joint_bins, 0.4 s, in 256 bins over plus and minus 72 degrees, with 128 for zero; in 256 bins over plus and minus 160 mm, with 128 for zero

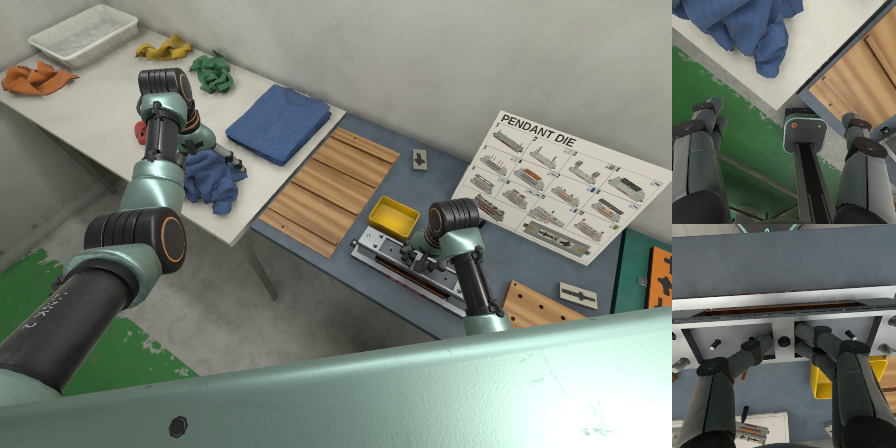R joints -7 7 109 9 -100 -47, 387 -263 94, 3 3 -100, 64 77 4, 24, tips 0 -21 144, 12 21 146, -12 21 146. L joints 51 0 48 0 -99 90, 657 238 218, 0 0 -100, 0 -100 0, 126, tips 0 75 145, 12 -74 147, -12 -74 147. Torso joints 863. Base. Camera 120 -9 807, 50 -7 -87, -14 -99 0

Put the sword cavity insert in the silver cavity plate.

129 129 132 129 123 129 52 128 128 128 128 128 128 128 128 128 128 128 128 128 128 128 255 128 128 128 128 128 128 128 128 128 128 128 128 128
